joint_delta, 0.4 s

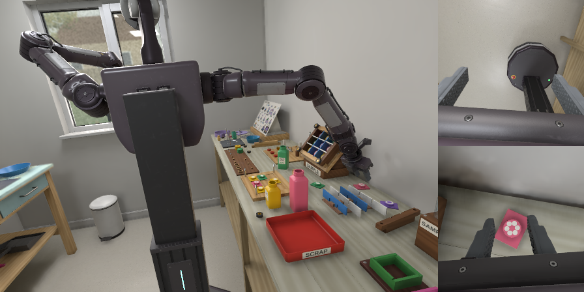R joints 90 114 -145 65 -12 0 -50, 74 -837 60, 14 -52 -85, -97 -25 0, 42. L joints -28 138 40 111 -75 39 144, 444 255 406, 0 0 -100, 0 -100 0, 110. Torso joints 871. Base. Camera -751 -105 552, 95 -10 -30, -14 -99 -10

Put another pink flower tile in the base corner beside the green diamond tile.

R716582479443414461314500 L498500500500501499501500 T501 B500500500
